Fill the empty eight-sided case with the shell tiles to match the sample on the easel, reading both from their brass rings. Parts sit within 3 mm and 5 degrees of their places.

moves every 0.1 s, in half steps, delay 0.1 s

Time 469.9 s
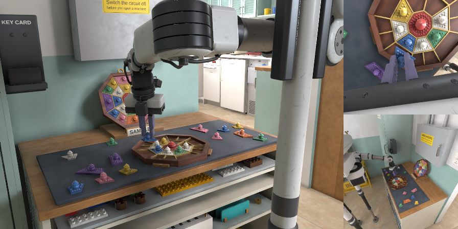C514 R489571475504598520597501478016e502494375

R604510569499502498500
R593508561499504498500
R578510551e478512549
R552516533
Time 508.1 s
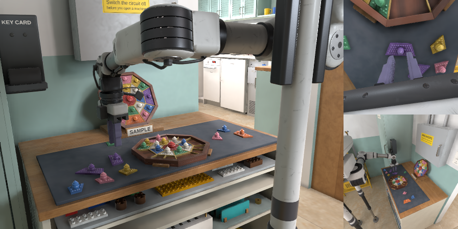C514 R455577463500600500557500418026e497496385

R501520502
R500508500
hold
hold
R498516501
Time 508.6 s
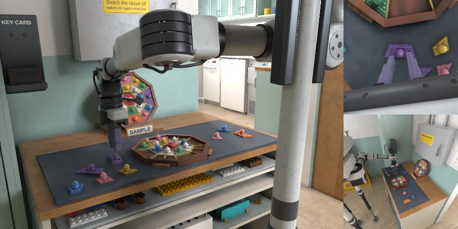C514 R455579463500600500557500418026e497498385

R498530501498500501500
R500536500
R500530500
R500520500
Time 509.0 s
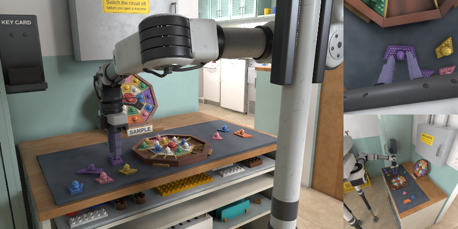C514 R455584463500600499557499418026e497501387

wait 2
R500498500500500500475
hold
R500500500
hold
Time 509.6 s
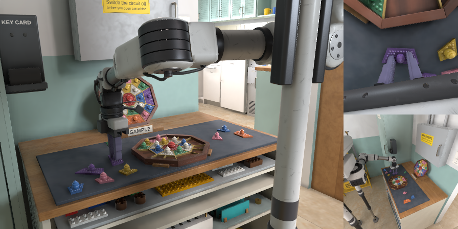C514 R455586463500600499557499418026e497501387

hold
hold
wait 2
R500482500
R503466501
